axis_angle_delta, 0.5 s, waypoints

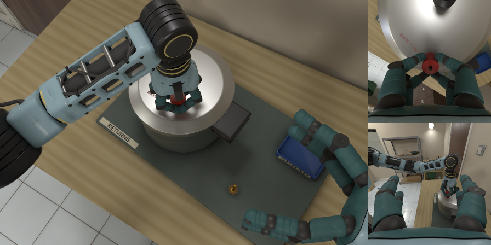R 475 -90 436, -1 100 -7, 100 1 -4, 112, tips 19 -66 131, 19 66 131, -19 66 131, -19 -66 131. L 586 132 212, 0 0 -100, 67 -74 0, 17, tips 19 18 130, 19 -15 131, -19 -4 129, -19 6 129. Base. Camera 344 -61 807, 32 24 -92, 52 -86 -5

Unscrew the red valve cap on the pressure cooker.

right position: 0.0 0.0 0.0; rotation: -0.78 -0.63 -0.07 0.1
left position: 0.1 0.1 0.0; rotation: -0.73 -0.25 0.63 0.1; gripper: 1.4; thumb: -0.1 0.0 0.1; index: 0.0 0.3 0.0; middle: 0.0 -0.3 0.2; ring: 0.0 0.2 0.1
base: 0.0 0.0 0.0
